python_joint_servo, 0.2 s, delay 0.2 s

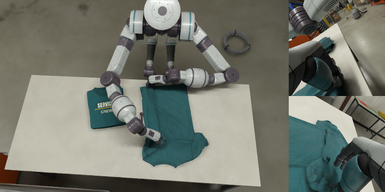R joints 115 21 -61 63 90 -76 -35, 932 -11 899, 0 -1 -100, 31 95 -1, 49, tips 21 23 153, 30 93 155, 6 93 155. L joints 95 46 -67 137 77 -53 -2, 480 -60 835, 2 -26 -97, -7 96 -26, 0, tips 19 -49 154, 31 -63 155, 6 -63 154. Torso joints 276. Base. Camera 1399 15 2638, -41 -6 -91, -8 100 -3
right.servo_j([2.007, 0.361, -1.069, 1.095, 1.564, -1.331, -0.616])
right.gripper.move(0.049)
right.move_thumb(0.021, 0.023, 0.153)
right.move_index(0.030, 0.093, 0.155)
right.move_middle(0.006, 0.093, 0.155)
left.servo_j([1.665, 0.808, -1.163, 2.388, 1.338, -0.923, -0.030])
left.gripper.move(0.000)
left.move_thumb(0.019, -0.049, 0.154)
left.move_index(0.031, -0.063, 0.155)
left.move_middle(0.006, -0.063, 0.154)
torso.move(0.276)
base.move(0.000, 0.000, 0.000)

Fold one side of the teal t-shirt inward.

right.servo_j([2.003, 0.369, -1.064, 1.101, 1.567, -1.332, -0.626])
left.servo_j([1.666, 0.808, -1.163, 2.388, 1.338, -0.924, -0.029])
left.move_thumb(0.025, -0.084, 0.139)
left.move_index(0.028, -0.040, 0.144)
left.move_middle(0.007, -0.054, 0.149)
